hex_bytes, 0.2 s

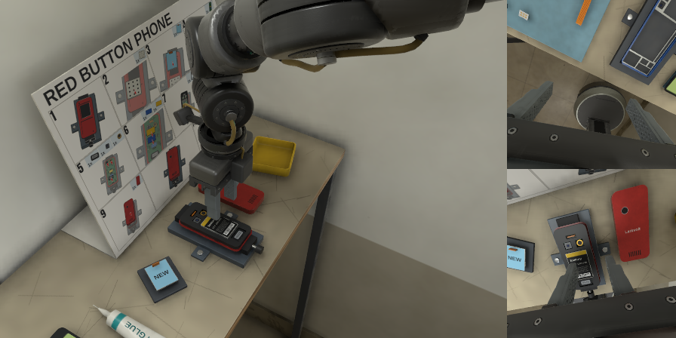R -28 588 540, -1 100 0, 49 0 87, 42. L -183 537 32, 0 100 0, 26 0 96, 110. Base. Camera 654, 3 69 73, 100 -4 0

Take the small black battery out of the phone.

7B474082D8008008009F0800800800800800800000800800800
